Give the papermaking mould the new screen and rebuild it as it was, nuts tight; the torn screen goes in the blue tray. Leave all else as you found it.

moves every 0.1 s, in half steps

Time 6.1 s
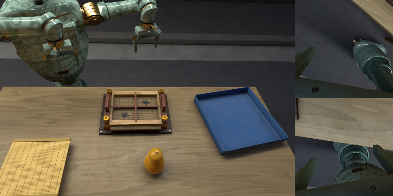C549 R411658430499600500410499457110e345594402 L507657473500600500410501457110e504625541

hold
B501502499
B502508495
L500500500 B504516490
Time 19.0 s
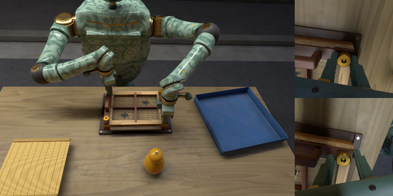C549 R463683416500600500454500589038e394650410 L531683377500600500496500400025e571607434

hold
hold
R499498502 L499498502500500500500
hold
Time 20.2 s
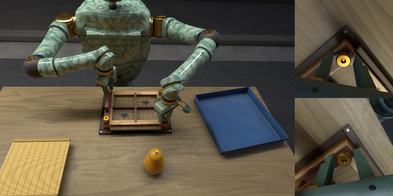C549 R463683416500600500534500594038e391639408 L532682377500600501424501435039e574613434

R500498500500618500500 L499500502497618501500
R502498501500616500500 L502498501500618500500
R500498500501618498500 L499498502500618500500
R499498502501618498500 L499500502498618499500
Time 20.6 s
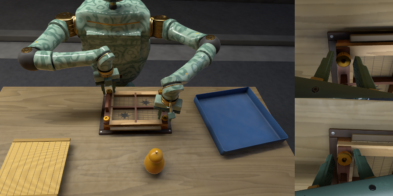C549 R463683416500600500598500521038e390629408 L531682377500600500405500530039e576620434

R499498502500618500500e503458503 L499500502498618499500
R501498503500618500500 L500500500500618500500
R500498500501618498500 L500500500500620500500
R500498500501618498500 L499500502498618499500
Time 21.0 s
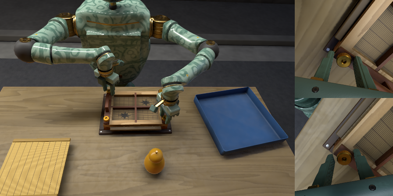C549 R463682416500600499584500446038e391619409 L532682377500600500454500589039e576627433

R499498502503618499500 L499498502498618499500
R501498503503618499500 L499498502498618499500e499520497
R501498503502618501500 L499500502500618500500
R499498502500618500500 L499500502500618500500
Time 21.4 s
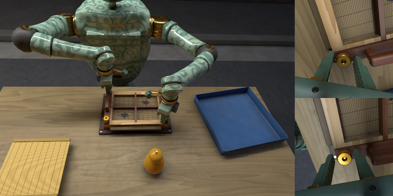C549 R463682416500600500498500400038e393608412 L532682377500600501551499586039e577632433

R500498500500616500500 L500500500497618501500
R501500503501616498500 L500500500497618501500
R501500503501618498500 L499498502500618500500
R499498502503620499500 L499498502500620500500
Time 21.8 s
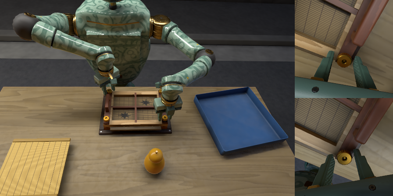C549 R463683416500600500420500439038e397597416 L531682377500600501599500513039e576638433

R500498500503618499500 L499500502497618501500
R501498503501616498500 L499500502497616501500
R501498503500618500500 L500500500498618499500
R499498502502614501500e530462528 L500500500498616499500
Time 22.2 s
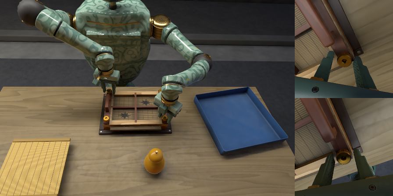C549 R463682416500600500403500524038e403587422 L531682377500600500572500431039e575644432

R500498500501592498500e515480515 L499500502500592500500
R500500500501566498474 L499500502500566500473
R497500501500536500500 L499498502500536500500
L499500502500512500500
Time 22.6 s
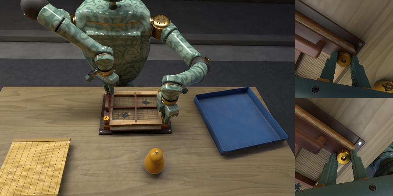C549 R463682416500600500421500562026e406583425 L532682377500600500538500408026e573648432

hold
hold
hold
R499500502500474500500 L500498500500474500500
R499500502500446500500 L500498500500446500500
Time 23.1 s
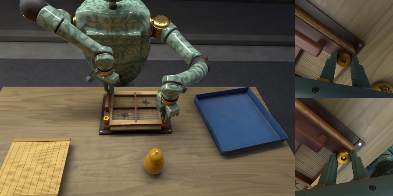C549 R463682416500600500414500551026e405584424 L532682377500600500550500413026e573648432

R500500500499416502500 L500498500500416500500
R500500500499394502500 L499498502502394501500
R500500500497384501500 L499498502502384501500
R500500500497382501500 L499498502502382501500
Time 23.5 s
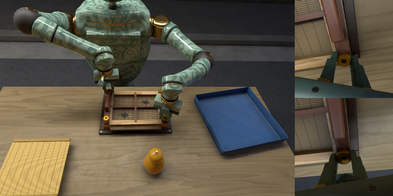C549 R463682416500600501404501473026e398593418 L532682377500600499597500475026e575642433

R501500498497382501500 L499498502502384501500
R501500498497382501500 L499498502502382501500
R501500498497382501500 L499498502504382502500
R503500499496382500500 L497498501504382502500
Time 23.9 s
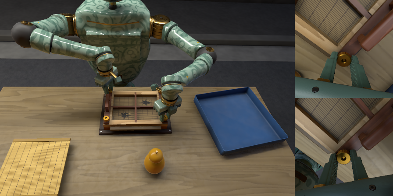C549 R462682416500600501461501408026e394604413 L532682377501600499580500560026e577635433

R503500499496382500500 L497498503504382502500
R502500496496382498500 L498498504503382503500
R501500498496382498500 L498498504503382503500
R503500499496382498500 L497498501503382503500
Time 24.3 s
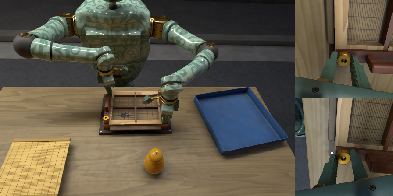C549 R462682416499600501548502412026e391614410 L532682377501600499503501600026e577629433

R503500499496382498500 L497498501501382503500
R503500499497382497500 L499498502501380503500
R500500500497384497500 L499498502501382503500
R500500500497382497500 L499498502501382503500
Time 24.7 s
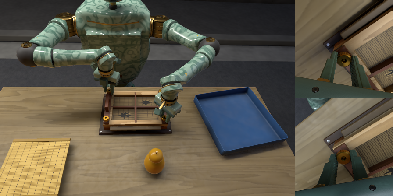C549 R463682416498600500598502483026e391623409 L532682377501600500423501564026e576623433

R499500502499382497500e495558496 L500498500501382503500
R499500502499382497500 L500498500501382503500
R499500502499380497500 L500498500501380503500
R497500501501382498500 L500498500499382502500
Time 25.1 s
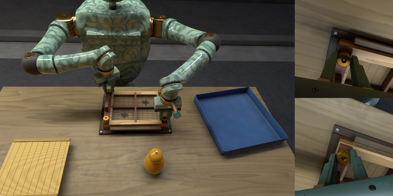C549 R463682415499600499575501567026e392634408 L531682377501600501402501479026e575617433

R497500501501382498500 L501498498499382502500
R497500501501382498500e505556504 L501498498499382502500
R497502501503382499500 L503498499499382502500
R496502500502386501500 L503498499499386502500
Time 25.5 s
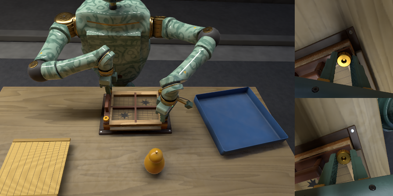C549 R463682416500600499495501600026e393645409 L531682377501600501455501411026e573611434

R496502500502406501500e502522505 L503498499499406502500
R496502500502434501513 L503498499499434502512
R496502500502464501500 L503498499497464501500
L500498500
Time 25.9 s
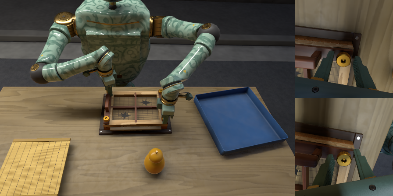C549 R463682415501600500454500589039e393649409 L531682377500600500495500400038e571607434

L499498502500498500500
hold
hold
hold
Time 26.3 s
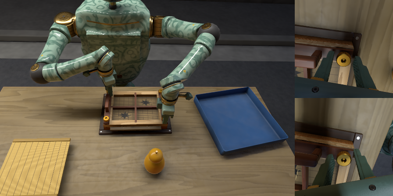C549 R463682415500600500454500589039e393649409 L531682377500600500496500400038e571607434

R500498500500526500500 L500500500500526500500
R500498500500554500500 L499500502500556500500
R499500502500582500500 L499500502500584500500
R501498503500606500500e492460494 L499500502500606500500
